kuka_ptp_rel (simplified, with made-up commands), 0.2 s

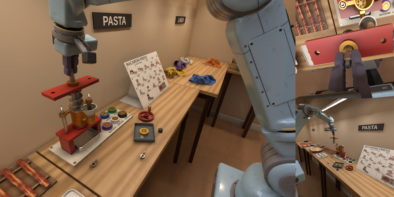R joints 1 28 21 74 -38 78 1, 644 110 372, 27 -2 -96, -3 -100 1, 9. Torso joints 584. Base. Camera 266 385 528, 38 -79 -48, -88 -46 7

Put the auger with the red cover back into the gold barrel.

PTP_REL {A1 0.37, A2 5.66, A3 -1.23, A4 -9.94, A5 -1.70, A6 4.84, A7 -5.51}
GRIP(0.1)
